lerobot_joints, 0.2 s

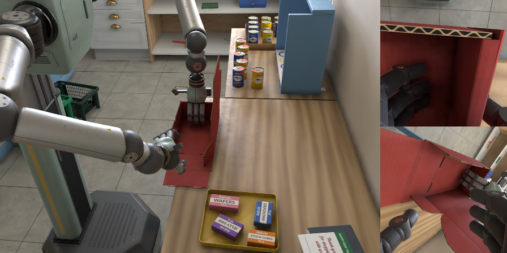R joints 81 76 -114 106 -23 33 9, 462 -238 924, 13 82 -56, -50 55 67, 63, tips 0 -41 145, 23 40 146, 0 40 147, -23 40 147. L joints 91 21 -123 97 -56 -2 73, 487 105 818, 0 -3 -100, 3 100 -3, 35, tips 0 29 145, 23 -29 145, 0 -24 145, -23 -24 145. Torso joints 779. Base. Camera 647 -1095 1642, -13 80 -58, 99 12 -5
{"right_j1.pos": 81.3, "right_j2.pos": 76.2, "right_j3.pos": -113.7, "right_j4.pos": 106.2, "right_j5.pos": -23.1, "right_j6.pos": 33.1, "right_j7.pos": 9.1, "right_grip.pos": 50, "right_thumb_x.pos": 0.0, "right_thumb_y.pos": -41.1, "right_thumb_z.pos": 144.9, "right_index_x.pos": 23.0, "right_index_y.pos": 39.8, "right_index_z.pos": 146.4, "right_middle_x.pos": 0.0, "right_middle_y.pos": 40.0, "right_middle_z.pos": 146.9, "right_ring_x.pos": -23.0, "right_ring_y.pos": 40.0, "right_ring_z.pos": 146.9, "left_j1.pos": 90.9, "left_j2.pos": 21.3, "left_j3.pos": -123.0, "left_j4.pos": 96.9, "left_j5.pos": -55.8, "left_j6.pos": -2.3, "left_j7.pos": 72.7, "left_grip.pos": 28, "left_thumb_x.pos": 0.0, "left_thumb_y.pos": 29.1, "left_thumb_z.pos": 144.7, "left_index_x.pos": 23.0, "left_index_y.pos": -29.2, "left_index_z.pos": 145.3, "left_middle_x.pos": 0.0, "left_middle_y.pos": -24.0, "left_middle_z.pos": 145.1, "left_ring_x.pos": -23.0, "left_ring_y.pos": -23.9, "left_ring_z.pos": 145.0, "t1.pos": 778.9, "forward.pos": 0.0, "left.pos": 0.0, "turn_left.pos": 0.0}

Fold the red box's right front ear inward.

{"right_j1.pos": 78.9, "right_j2.pos": 75.6, "right_j3.pos": -110.6, "right_j4.pos": 105.4, "right_j5.pos": -25.8, "right_j6.pos": 37.0, "right_j7.pos": 30.9, "right_grip.pos": 51, "right_thumb_x.pos": 0.0, "right_thumb_y.pos": -41.6, "right_thumb_z.pos": 144.9, "right_index_x.pos": 23.0, "right_index_y.pos": 40.2, "right_index_z.pos": 146.5, "right_middle_x.pos": 0.0, "right_middle_y.pos": 40.3, "right_middle_z.pos": 146.9, "right_ring_x.pos": -23.0, "right_ring_y.pos": 40.3, "right_ring_z.pos": 146.9, "left_j1.pos": 90.2, "left_j2.pos": 20.3, "left_j3.pos": -123.5, "left_j4.pos": 95.8, "left_j5.pos": -56.1, "left_j6.pos": -2.7, "left_j7.pos": 72.9, "left_grip.pos": 16, "left_thumb_x.pos": 0.0, "left_thumb_y.pos": 21.1, "left_thumb_z.pos": 142.7, "left_index_x.pos": 23.0, "left_index_y.pos": -26.4, "left_index_z.pos": 145.6, "left_middle_x.pos": 0.0, "left_middle_y.pos": -22.3, "left_middle_z.pos": 145.3, "left_ring_x.pos": -23.0, "left_ring_y.pos": -22.2, "left_ring_z.pos": 145.2, "t1.pos": 778.2, "forward.pos": 0.0, "left.pos": -0.1, "turn_left.pos": 0.0}
